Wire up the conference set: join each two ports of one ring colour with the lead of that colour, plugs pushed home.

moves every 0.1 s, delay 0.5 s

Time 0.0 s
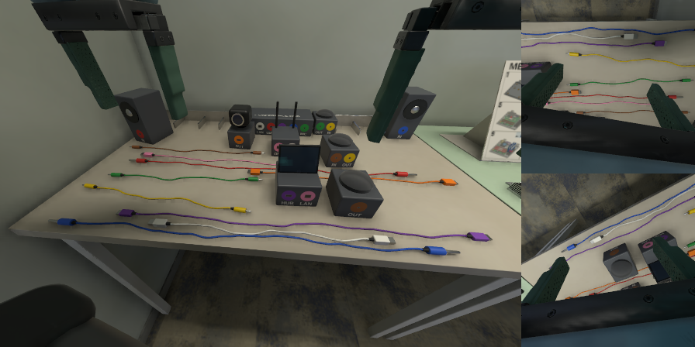C539 R544521286500600500405500531110e603496245 L461521308501600500405501530110e396503292 E519539

hold
R500498500 L500498500
R500494500e500503506 L500495500e500495500
R500489499e500504510 L500490499e500490499
R500486499e499499510 L500485499e500485498
R500481499e498493507 L500480499e500481497
R499476500e496486503 L500476500e501477496
R499474500501500500500e495481500 L500475500501500500500e502477496
R500477500e497480498 L500477500e501479497
R500478500e498479497 L500478500e501479498
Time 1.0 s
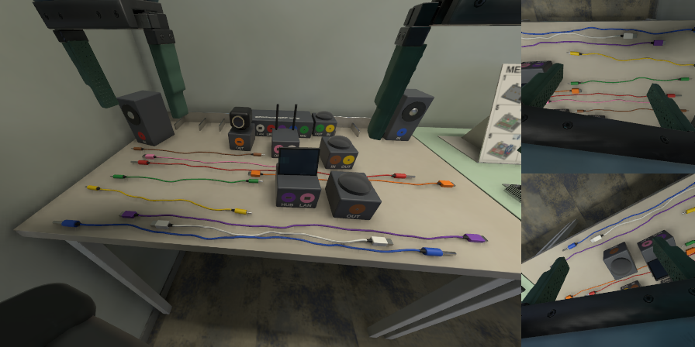C539 R545520287500600500405500531110e603500249 L462520309501600500405501530110e396503293 E519539

R500479500e498478497 L500478500e500479497
R500479500e498478496 L500478500e500479497
R500478500e497478497 L500478500e501479497
R500479500e498479497 L500480500e500480497
R500479500e498479497 L500479499e500479497
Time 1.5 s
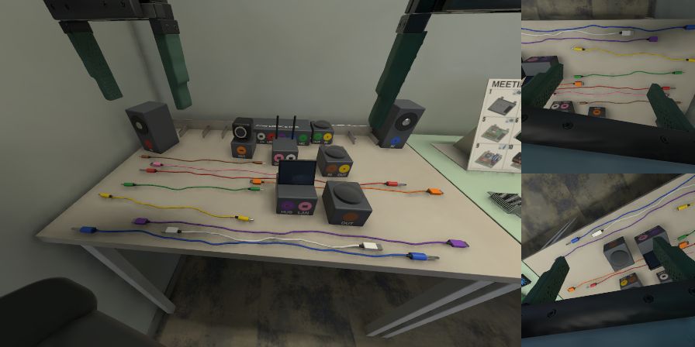C539 R545518290500600501405499531110e602503252 L463518312501600501405501530110e398504294 E519539

R500479500e498478497 L500479499e500479497
R500478499e498478497 L500478499e500479497
R500478499e497478497 L499478500e500478497
R499477499501500499500e497477496 L499477500e500478496
R499478499e497477496 L500477499501500500500e500478496
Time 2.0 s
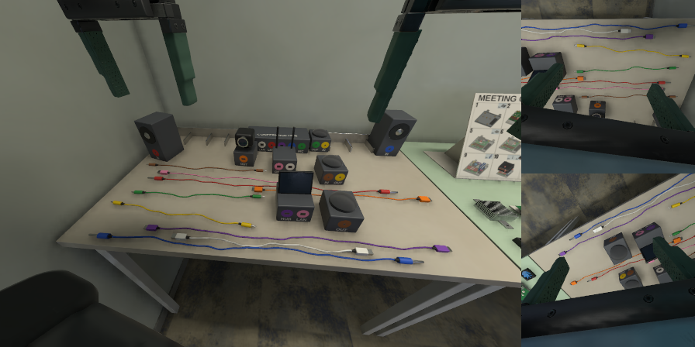C539 R547518293500600501405499531110e602503253 L464518315501600501405501530110e400504296 E519539

R500478500e497478495 L500478499e500479497
R501477500e497478495 L500478499e500478496
R500477500e497478494 L500478500e500478496
R499478499e496477493 L500477500e501478495
R500479499e496478493 L500479500e501479495
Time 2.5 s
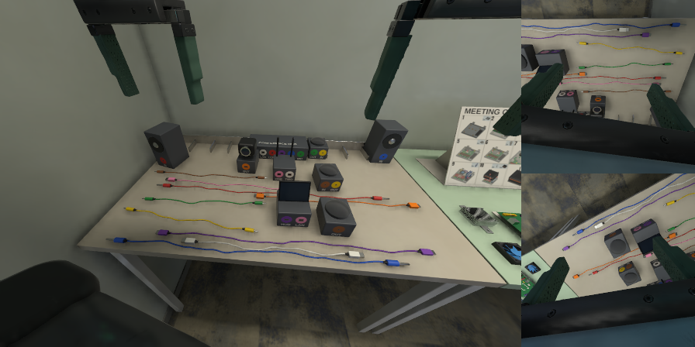C539 R548519297501600502405500531110e602504256 L465519319501600502405500531110e402505299 E519539

R500480500e495479492 L500481500e501480495
R500483502e494479491 L501483501e501480493
R501489502e494482490 L501488502499500500500e501482492
R501495503499500501500e495490494 L501495502e502489494
R501499503499500501500 L501499503499500500500
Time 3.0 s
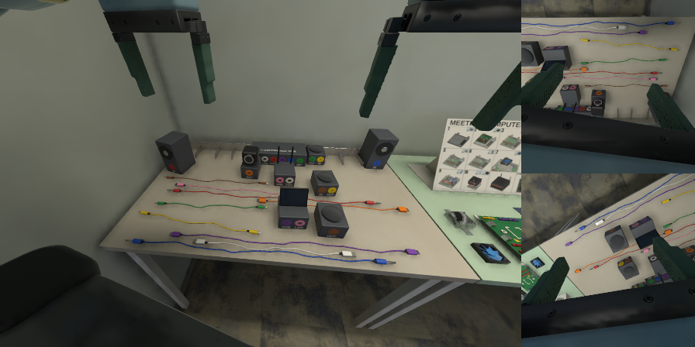C539 R551522306501600502405500531110e602506262 L468522328501600502405500531110e405507305 E519539

R501504503 L501503503
L500501502
hold
R500496497500500500500
R500498498 L500498498500500500500
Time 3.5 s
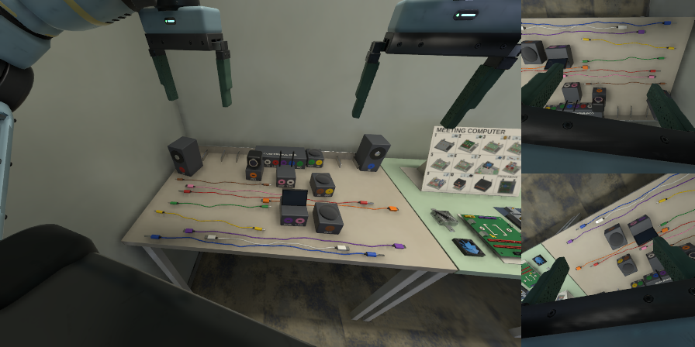C539 R554527316500600501405499531110e603508268 L471527338501600500405501531110e409509312 E519539

E490500
E467502
E442503
E429504
E438503
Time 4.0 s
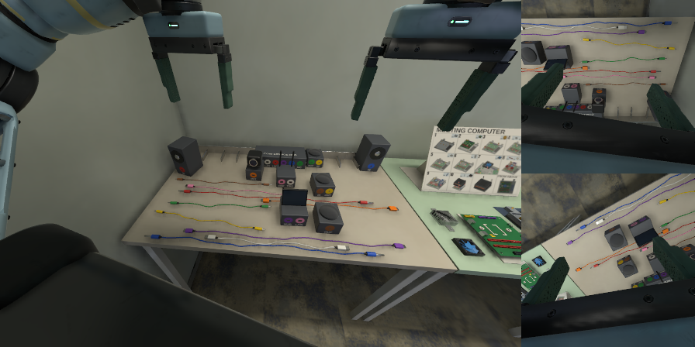C539 R554527316500600500405500531110e602508268 L471527338501600500405501531110e409509311 E519539

hold
hold
hold
hold
hold
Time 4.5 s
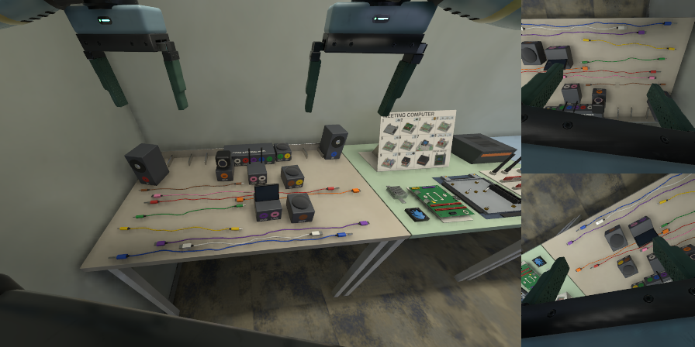C540 R530527326500600500400500505110e589508292 L444527326501600500400501505110e391509284 E504540

R500499500
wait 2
L500500501501500500500
L500501504502500500500
L500502507503499500500
L501503510505499500500
L501504512507499500500
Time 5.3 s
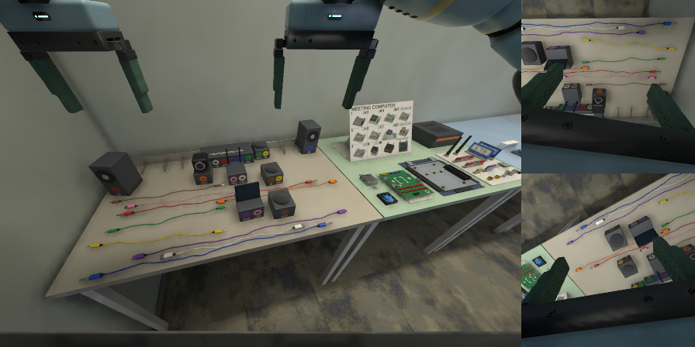C540 R524527328500600500400500499110e585508297 L438527322501600500400501499110e388509277 E500540

L501504515508500499500
L501505518510500499500
L501505522512500500500
L501504525513500500500
L502503527514500500500
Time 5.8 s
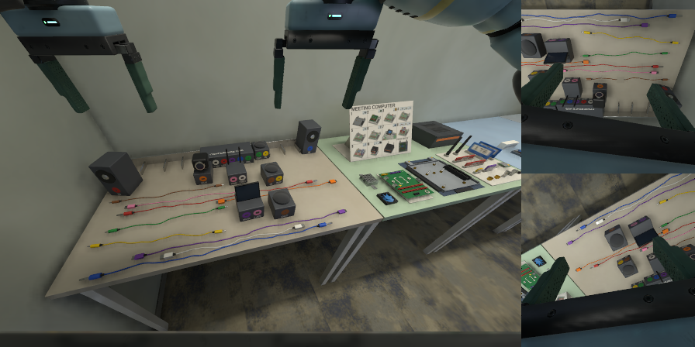C540 R524527328500600500400500499110e585508297 L438528327501600509400501497110e388509278 E500540

L502502529516501500500
L501500531518502501500
L501498532520503501500
L502495533521504502500
L504491533522505502500e495505498
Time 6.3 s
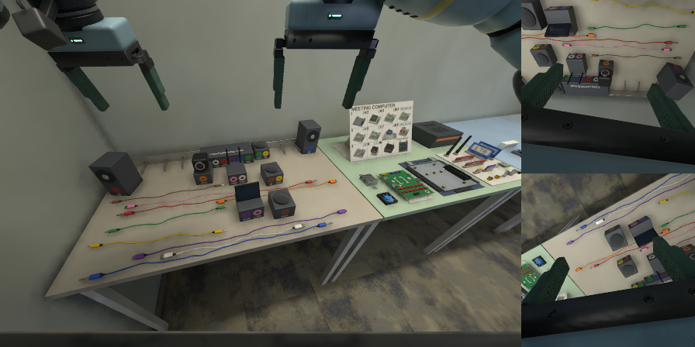C540 R524527328500600500400500499110e585508297 L439530339501596529400501498110e386512278 E500540

L505488532523506502500
L507484530524508503500
L508481528525509504500
L511477525526510505500
L514474520527511505500
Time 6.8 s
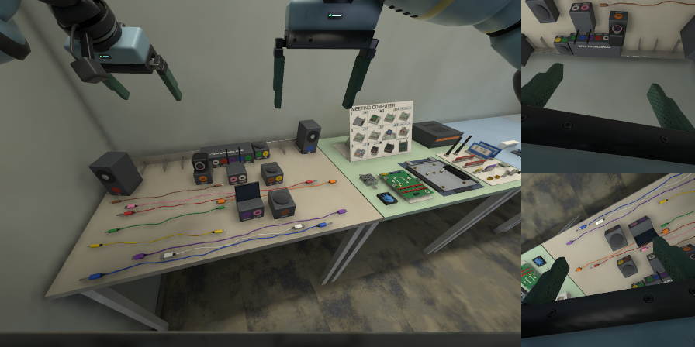C540 R524527328500600500400500499110e585508297 L440529357501579561400498504110e385515279 E500540

L518471515528512506500
L521469509528514507500
L524468502528515508500e495507498
L527469495528516508500e494507497
L530470488527517509500e495510499
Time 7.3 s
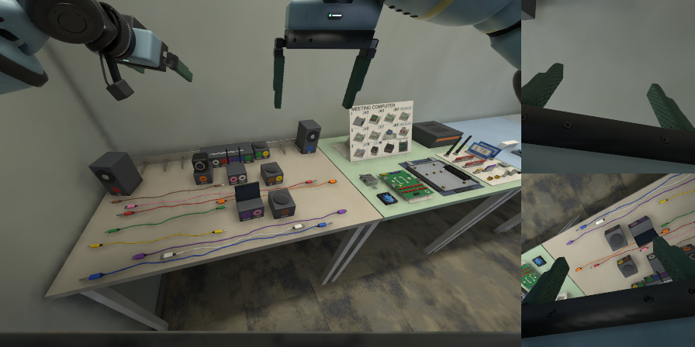C540 R524527328500600500400500499110e585508297 L446516372510539592403482518110e382520278 E500540

L532474481527518511500e495510499
L534479475527519512500e495509498
L535486469526519514500e495509498
L535491463525519515500e495510498
L534500459524519517500e495511498
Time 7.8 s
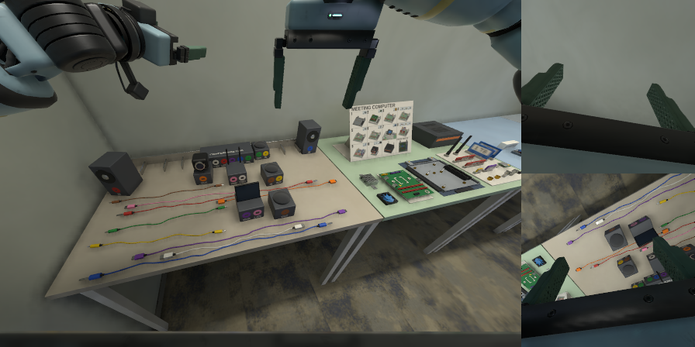C540 R524527328500600500400500499110e585508297 L458501371532498595414457529110e380525278 E500540

L533509456523520518500e495511498
L531517455522519520500e495510498
L527526455521518521500e496510498
L523531456520517522500
L519539459519516524500
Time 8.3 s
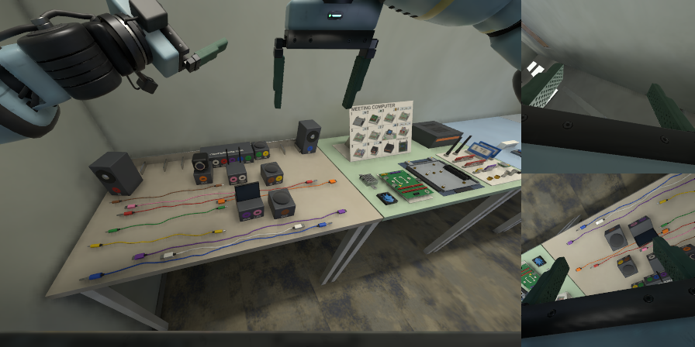C540 R524527328500600500400500499110e585508297 L477495354567473569442423526110e377529277 E500540

L514546463518515525500e495510498
L508549468517513525500e496510498
L502552472517512526500e497509498
L497551477516510526500e497507497
L492553483514508526500e497507497
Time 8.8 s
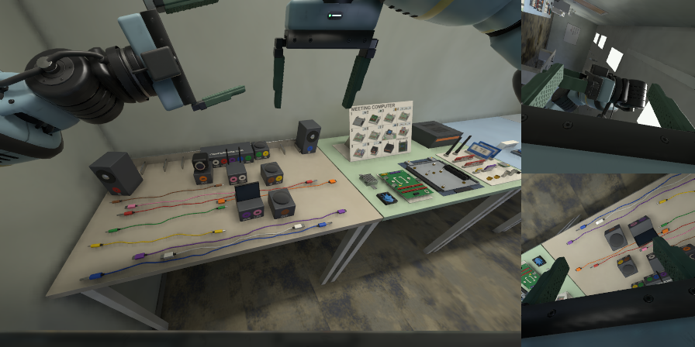C540 R524527328500600500400500499110e585508298 L492513329595491531490401502110e375534276 E500540

L488551488514507525500e497506497
L484549493514506525500e497506498
L481546497513504525500e497506498
L478541501512502524500e497505497
L476536504511500522500e498504497
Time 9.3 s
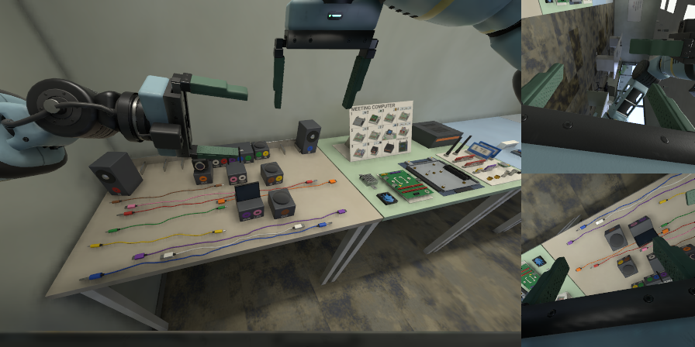C540 R524527328500600500400500499110e585508297 L492538317595527516530408475110e373539274 E500540

L474534506510499521500e497505497
L474529508510499520500e498505498
L474523510510499518500e498503497
L475520510509498517500e498503498
L476517509508497516500e499503499
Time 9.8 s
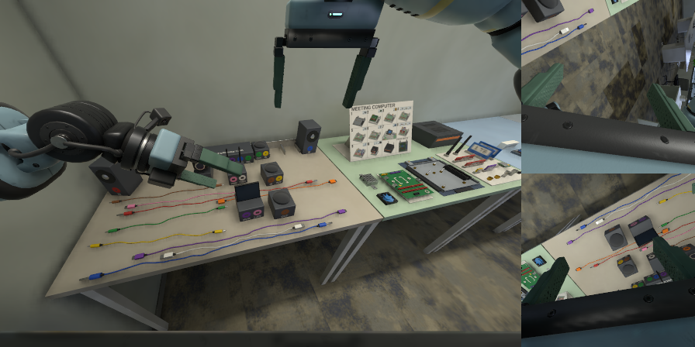C540 R524527328499600500400499499110e585508297 L481562315576562521563438454110e371542272 E500540

L477513509508497514500e499503498
L479509509507497512500e499502498
L481508507506497511500e499502499
L483505507505497510500e499502499
L485504506505497508500e500502499
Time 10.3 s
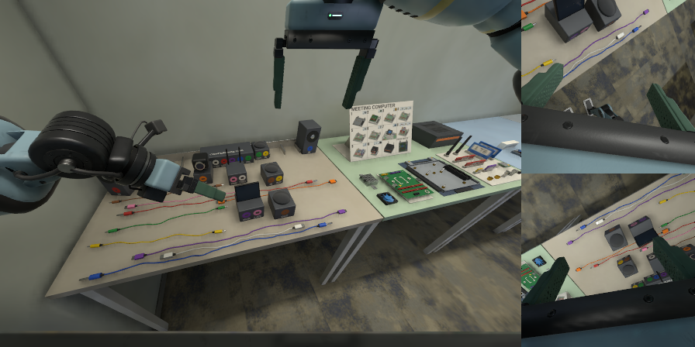C540 R524527328500600500400500499110e585508297 L466575320548579537582474448110e370544271 E500540

L488502505504497506500
L490504504503498505500
L493500503502499504500
L496501501501499502500
hold
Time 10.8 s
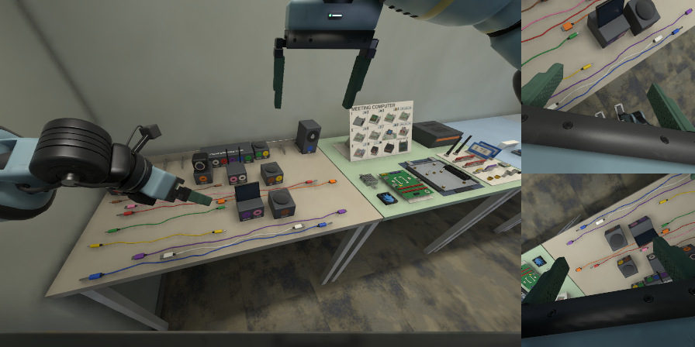C540 R524527328500600500400500499110e585508297 L456578324531582547587495451110e369545270 E500540

hold
hold
R499505500499505500500e501495497
R497510500498510500500e502491494
R496513499498514500500e502493495
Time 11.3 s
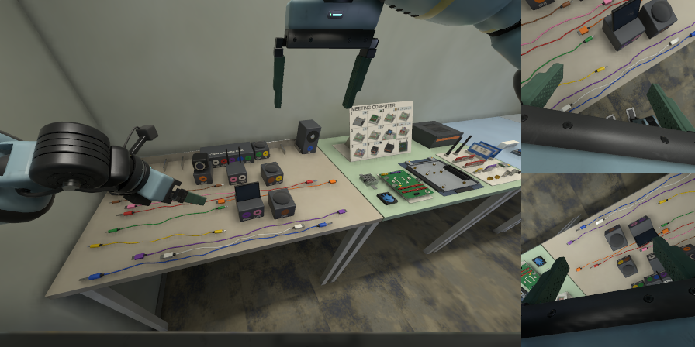C540 R524527328500600500400500499110e585508297 L454579325527582550588500453110e369545269 E500540

R495516499497517500500e502500499
R494518499497518501500e502504502
R494519500497518501500e502506503
R494517500497518502500
R494517500497518502500
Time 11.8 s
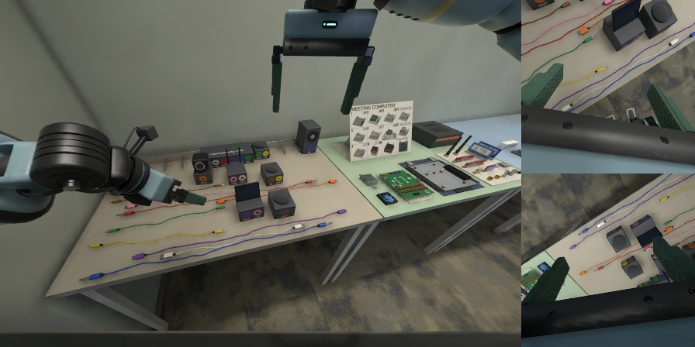C540 R522531328500600497401500515110e586506296 L454579325527582550588500453110e369545269 E500540

R494518500497518502500
R494517500497519502500
R494517500497519502500
R494517500497518502500
R494518500497518502500
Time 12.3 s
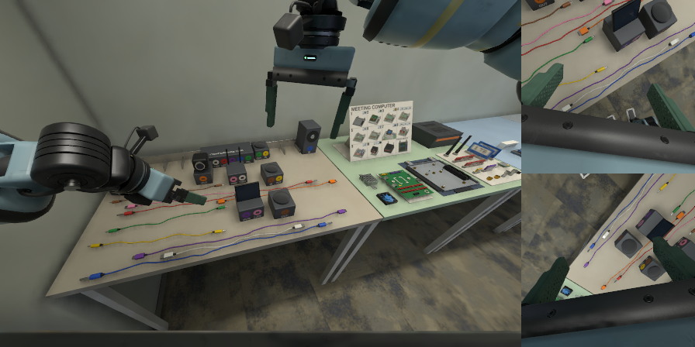C540 R519540328496600493410500545110e587508297 L454579325527582550588500453110e369545269 E500540

R494518500498518503500e506503500
R494517500498518503500
R494517500498518503500
R493517500499518503500
R493517501499518503500
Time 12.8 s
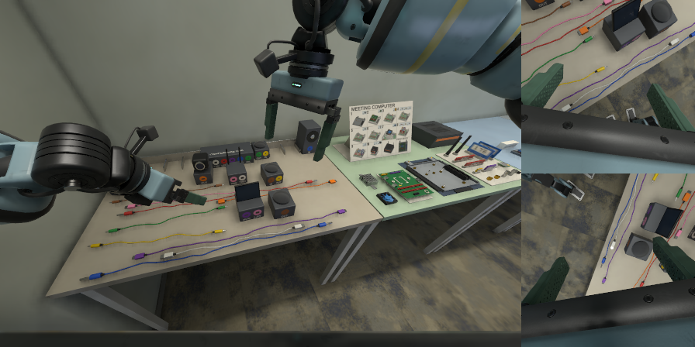C540 R516550328489599489431500573110e589512299 L454579325527582550588500453110e369545269 E500540

R494517501499518504500
R494518501499518504500
R494518501499518503500
R494517502499518503500
R494517502500518504500e505501498
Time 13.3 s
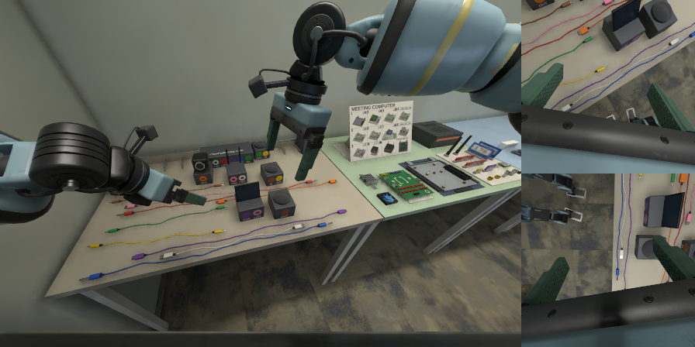C540 R512559328481598492460500591110e592514298 L454579325527582550588500453110e369545269 E500540

R494517501500518504500
R494516501500518504500
R494518502500519503500
R494518502501519503500
R494517502501518504500
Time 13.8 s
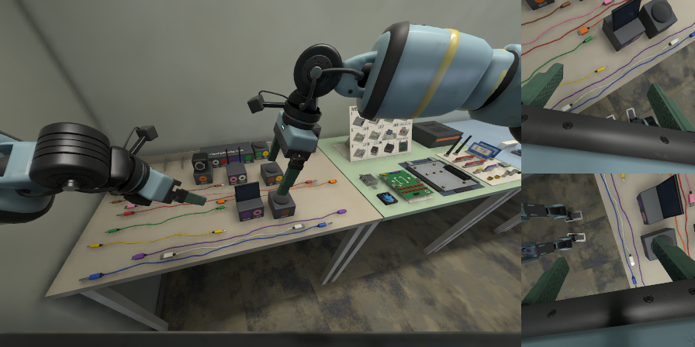C540 R509568329472596498493500600110e595517298 L454579325527582550588500453110e369545269 E500540

R495516502501518504500
R495517502501518503500e496495500
R495517502502518503500
R495517502502518503500
R495516502502518503500
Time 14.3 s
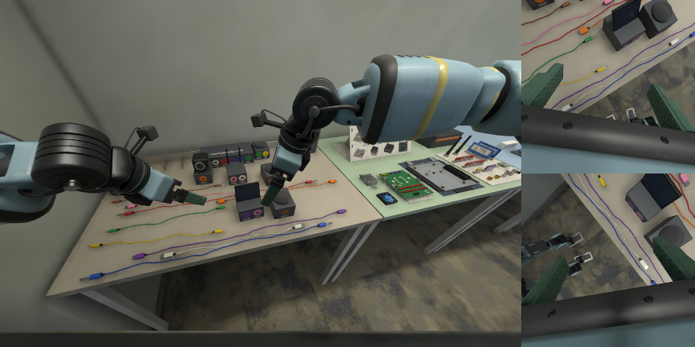C540 R506578330467594510527500596110e596518298 L454579325527582550588500453110e369545269 E500540

R495517502502519503500
R495518502502519503500
R496517503502518502500
R496517502503518502500
R496517502503518502500e482500505
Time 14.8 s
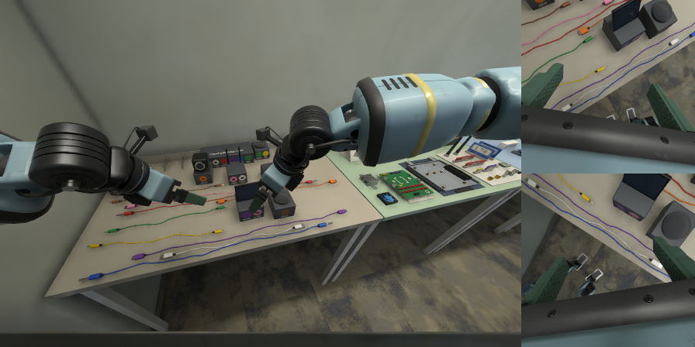C540 R503587331467592524558499582110e593515298 L454579325527582550588500453110e369545269 E500540

R497514501502515502500e484502505
R498509501502511501500e488502504
R499506501501506501500e494503503
R500501501
hold
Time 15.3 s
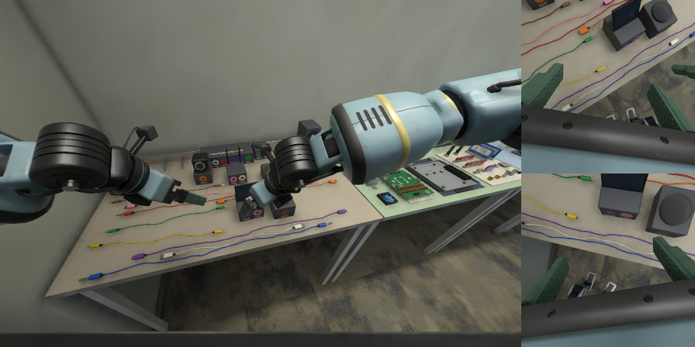C540 R501596332474589538582499558110e584515301 L454579325527582550588500453110e369545269 E500540

L500500500
B501500500
B508502498
B521504495
R499501503 B536506492
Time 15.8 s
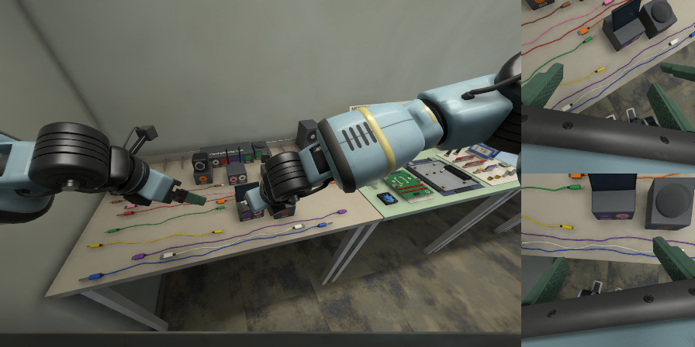C540 R500599332476588542587500549110e582516302 L454579325527582550588500453110e369545269 E500540

B549508489
B556510487
B558511486
B555510487
B547508489
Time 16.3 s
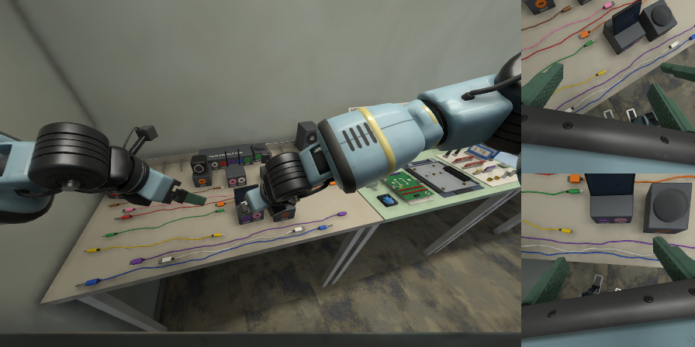C540 R500599333476587542587500549110e582516301 L454578325527582550588500453110e369545267 E500540

B535506492
B520504495
hold
hold
hold
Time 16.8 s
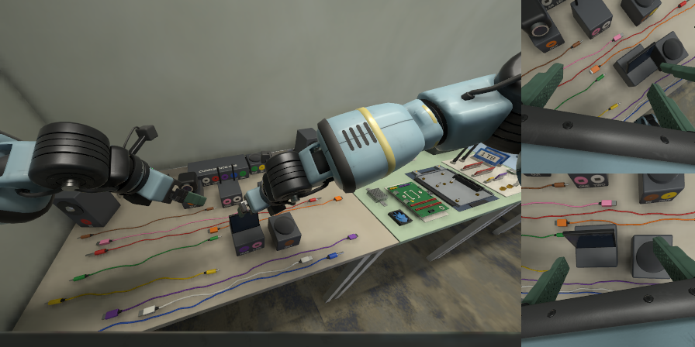C540 R500599332477588542587500549110e582516301 L454579325527583550588499453110e369545268 E500540

hold
hold
hold
hold
hold
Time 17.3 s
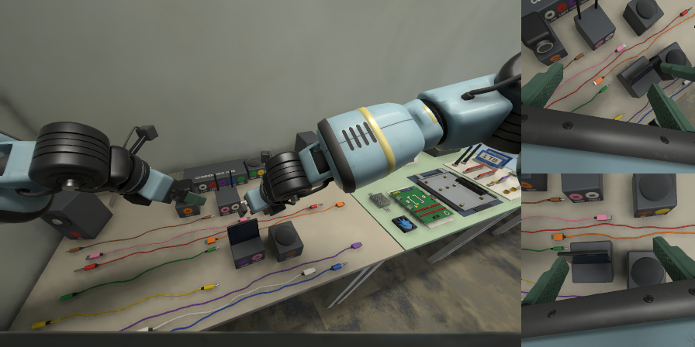C540 R500599332476588542587500549110e582516303 L454578325527582550588500453110e369545270 E500540

hold
hold
L494506509500496500480
L489512519499491500500
L484517528499487500500
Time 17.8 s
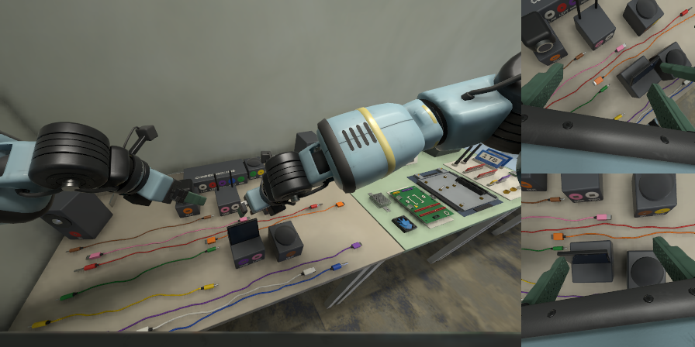C540 R500599332476588542587500549110e582516302 L454578325527582550588500453110e369545269 E500540

L480520534499484501500
L478523536499483501500
L478523536499483501500
L477523536499482501500e509506512
L478522536499482500500e510505513
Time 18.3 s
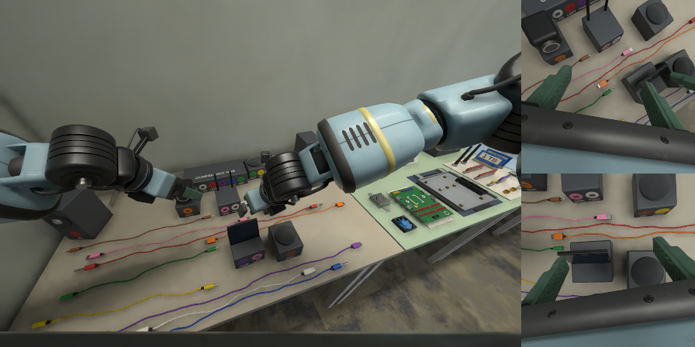C540 R500599332476588542587500549110e582516302 L448584334519583552594499466090e369547270 E500540

L478521536499483500500
L478523535499483500500
L478523534499483500500
L480523532499484501500
L486522523500488501500
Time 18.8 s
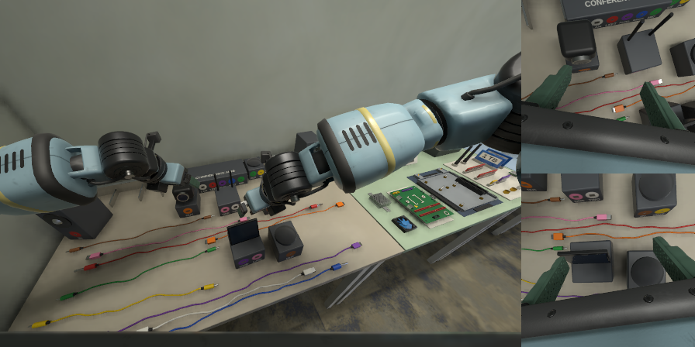C540 R500599332476588542587500549110e582516302 L437595351503584554600500495090e374551277 E500540

L493520513500494500500
L497512505500498500500
hold
L500499500501500500500
hold
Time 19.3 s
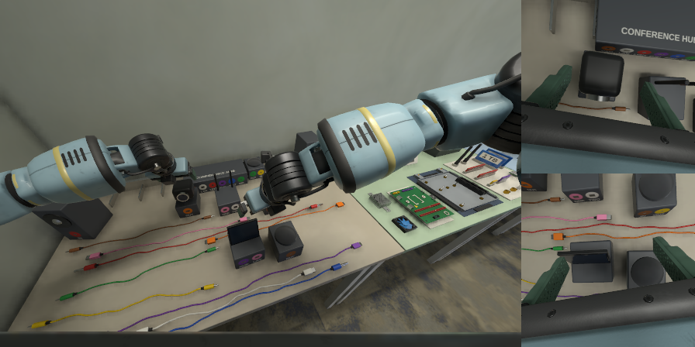C540 R500599332476588542587500549110e582516302 L426607368487585550597500524090e381557284 E500540

L500502500
L500509500
L499517500
L499524501
L499527501e503508501
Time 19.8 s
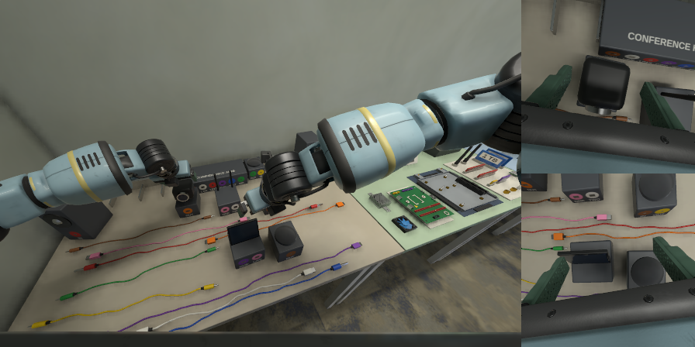C540 R500599332476588542587500549110e582516302 L426610370486585551597500526090e382558285 E500540

L499525501
L499519501
L500511500
hold
hold
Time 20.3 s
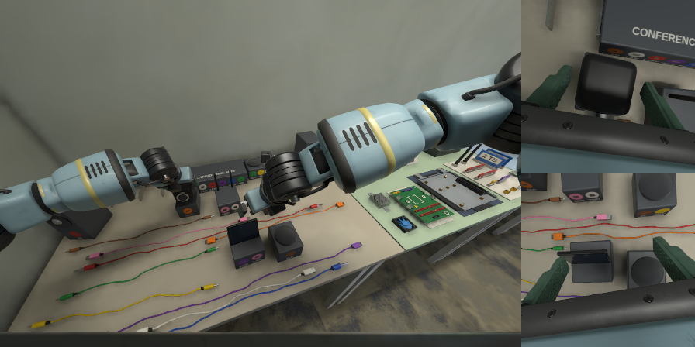C540 R500599332476588542587500549110e582516302 L425619370486585550597500526090e383562285 E500540

L500500500500500500460
L500500500500500500460
L500500500500500500460
L500500500500500500460
L500500500500500500490
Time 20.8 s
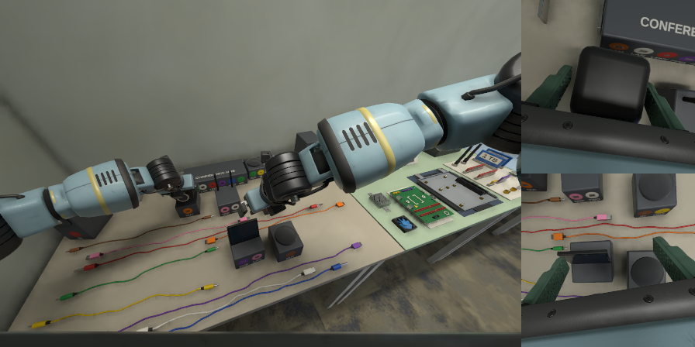C540 R500599332476588542587500549110e582516302 L425625370486585551597500526090e384564285 E500540

L500500500500500500490
L500500500500500500490
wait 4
L500489500
L500477500
L500465502
L501460500
L501453500
L500449504e499478502
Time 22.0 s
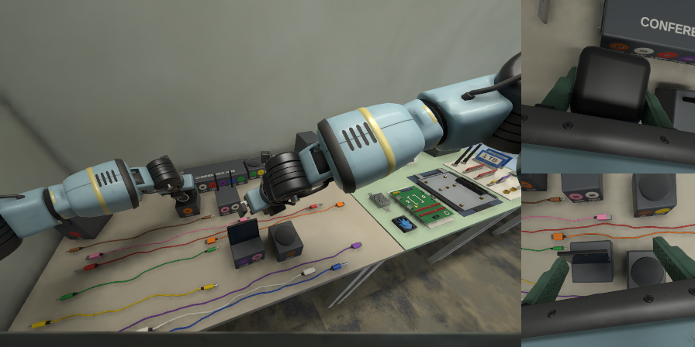C540 R500599332477588542587500549110e582516302 L425623369486586550597501526070e383563284 E500540

L497459519501497500500e509481510
L494475535501495500500e520489518
L495491547500496500500e531497524
L498500551500498500500e538500527
L500505548e541503526
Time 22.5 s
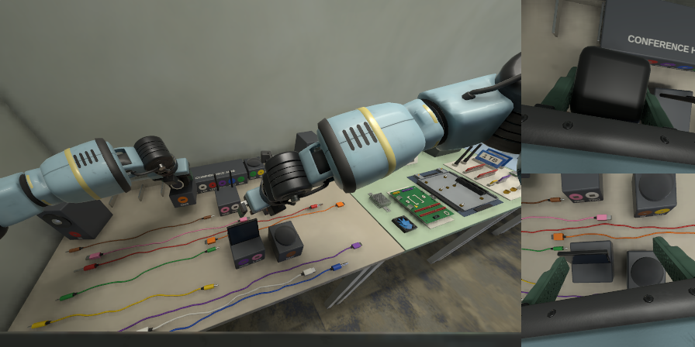C540 R500599332476588542587500549110e582516302 L425603370486585550597500526070e382555285 E500540

L500509541501499501500e540505522
L500511527e530505515
L500514513e518507507
L500515505e509507503
L500514501e504507502
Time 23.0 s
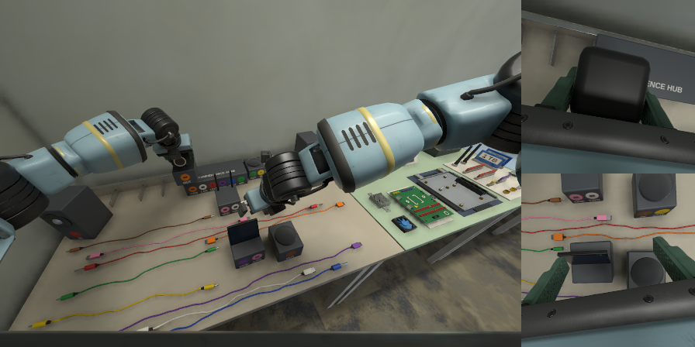C540 R500599332477588542587500549110e582516302 L422599396484586549595500531070e399553297 E500540

L501510499e501505501
Le500501500
hold
hold
L500504500500500500520
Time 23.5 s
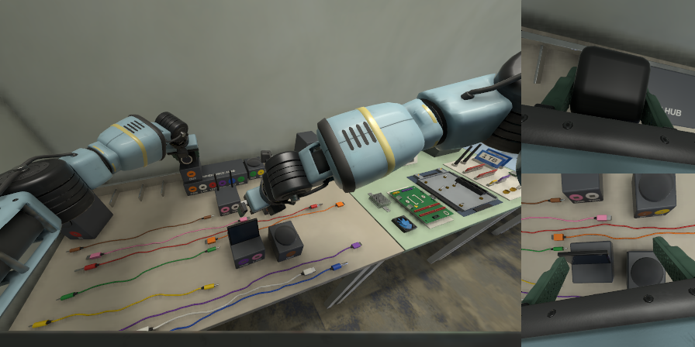C540 R500599332476588542587500549110e582516302 L422606403483585550595500532069e408557302 E500540

hold
hold
hold
L499497500
L500486500
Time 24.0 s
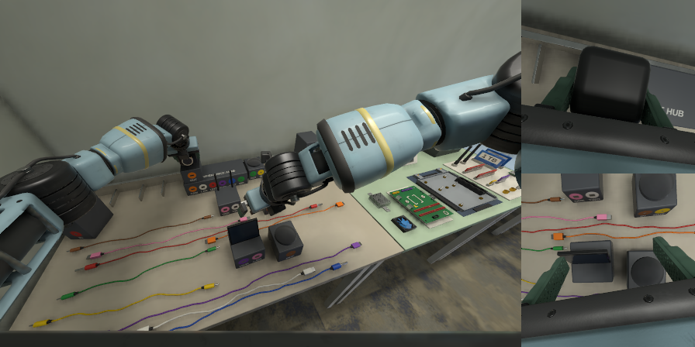C540 R500599333476588542587500549110e581516302 L422607403483585550595500532075e408557302 E500540

L500472500
L503462499
L507462495
L522477485
L537496475500499500500
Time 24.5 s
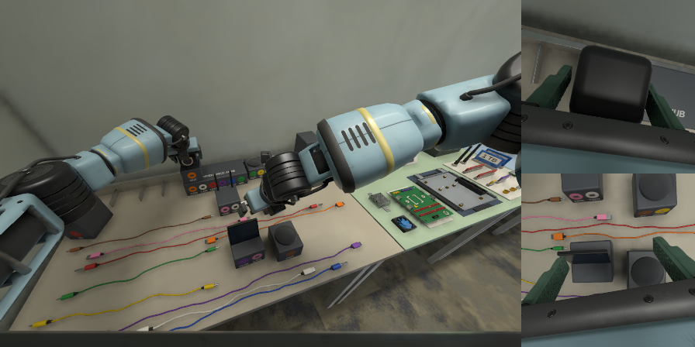C540 R500599332476588542587500549110e582516302 L422605403483585550595500532090e408556302 E500540

L544508470
L544511469500499500500
L544512469499499499500
L545512469499499499500
L545512469e512502505
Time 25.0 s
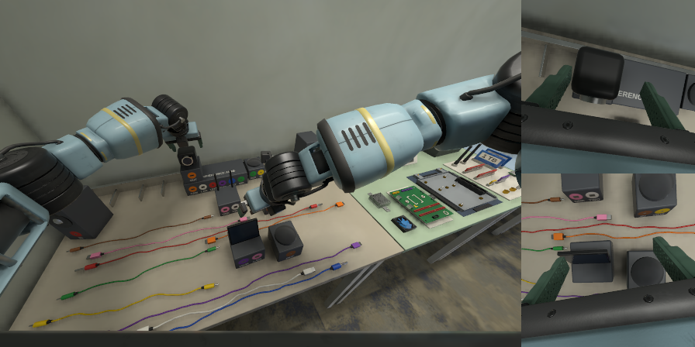C540 R500599333476588542587500549110e582516302 L431592397483585550595500532090e405550301 E500540

L542512471500499500520
L532515478
L519518486
L508513494
hold
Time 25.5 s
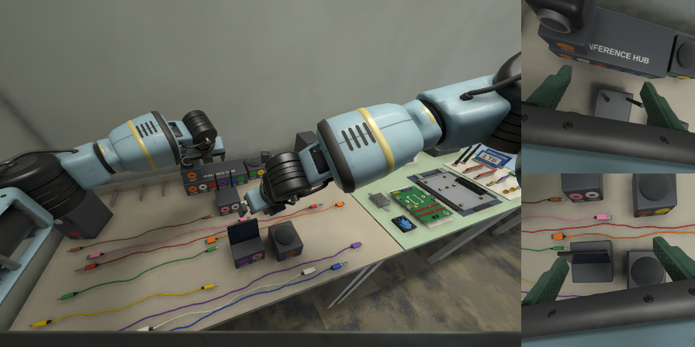C540 R500599332476588542587500549110e582516302 L457599379482585549594500534090e408553302 E500540

hold
hold
hold
hold
L500513501
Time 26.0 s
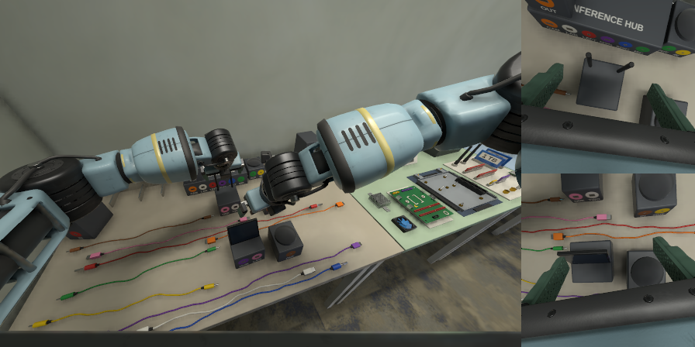C540 R500599332476588542587500549110e582516302 L465605374482585549594500535110e412556303 E500540

L500526500
L500536500
L500537500
L500539499
L499539500
L499539500
L499538500500499500500
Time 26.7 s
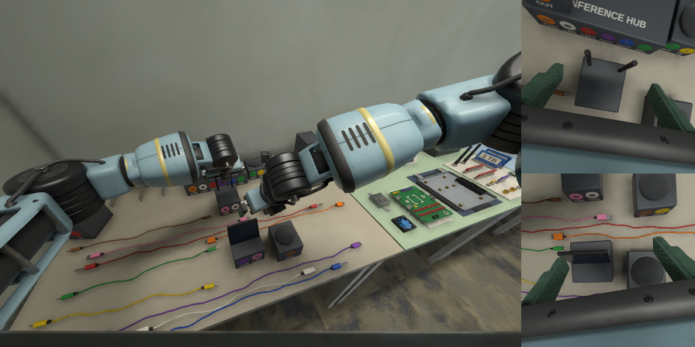C540 R500599332476588542587500549110e581516302 L465612374482585549594500535110e412561303 E500540

L500534499
L500528499
L500516500
L500505500
hold
